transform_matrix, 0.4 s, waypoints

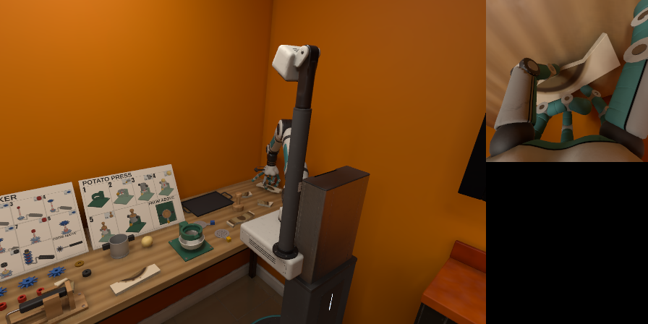R 590 -357 29, 0 0 -100, 18 -98 0, 53, tips 0 -33 146, 112 -37 129, 19 28 148, -21 30 148, 20 6 93. Base. Camera -565 795 767, 74 -59 -34, -61 -79 5
matrix: 0.983 0.182 0.001 0.590 0.182 -0.983 -0.004 -0.357 0.001 0.004 -1.000 0.029; gripper: 0.053; thumb: 0.000 -0.033 0.146; index: 0.112 -0.037 0.129; middle: 0.019 0.028 0.148; ring: -0.021 0.030 0.148; little: 0.020 0.006 0.093
base: 0.000 0.000 0.000

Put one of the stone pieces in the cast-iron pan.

matrix: 0.864 0.488 0.122 0.578 0.498 -0.864 -0.071 -0.294 0.071 0.122 -0.990 0.075; gripper: 0.038; thumb: 0.000 -0.021 0.142; middle: 0.014 0.018 0.145; ring: -0.018 0.024 0.146; little: 0.020 0.007 0.093
